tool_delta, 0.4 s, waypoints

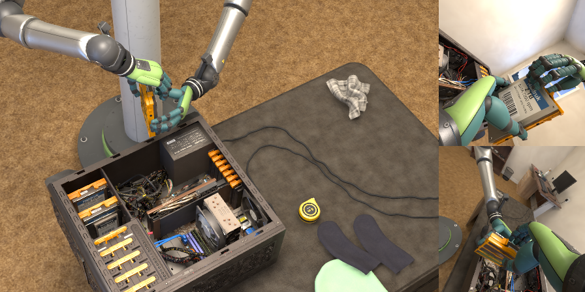R -114 1318 1092, 0 100 0, 96 0 28, 43, tips 15 18 124, 21 76 125, 4 76 125, -12 76 122, -28 78 109. L -110 1390 1095, -95 -17 -28, -28 0 96, 96, tips 14 14 122, 20 -103 125, 3 -104 125, -13 -104 122, -28 -101 103. Camera 2211, 4 82 57, 100 -5 0

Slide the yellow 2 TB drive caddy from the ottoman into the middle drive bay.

R504500500500500500490t500504500i500495500m500495500r500495500l500495500 L501500500500500500492t503442500i500537503m500517501r500509501l500502501
